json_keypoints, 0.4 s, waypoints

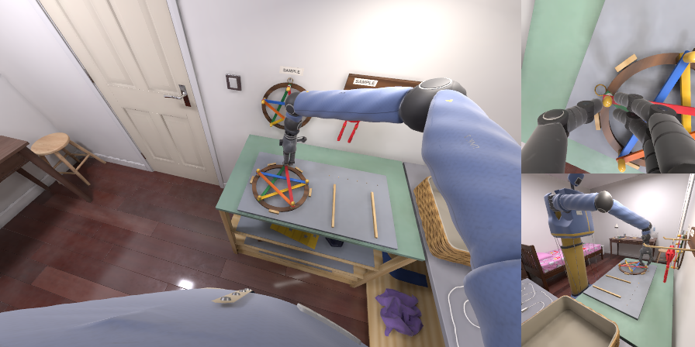R 877 81 94, 9 2 -100, -93 -36 -9, 17, tips 0 -21 177, 15 19 178, -15 19 178. Base. Camera 133 20 887, 60 17 -78, 27 -96 0
{"arm": {"points": [866.2, 77.7, 213.2, 894.1, 87.4, 95.4, 859.6, 73.9, 92.0], "thumb": [0.0, -20.6, 176.6], "index": [15.2, 18.8, 177.8], "middle": [-15.2, 19.2, 178.1]}, "base": [0.0, 0.0, 0.000]}

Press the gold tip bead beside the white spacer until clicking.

{"arm": {"points": [829.9, 60.6, 202.4, 876.8, 78.9, 91.9, 843.3, 65.8, 81.8], "thumb": [0.0, -19.9, 176.6], "index": [15.2, 19.0, 177.9], "middle": [-15.2, 19.9, 178.1]}, "base": [0.1, 0.1, 0.002]}
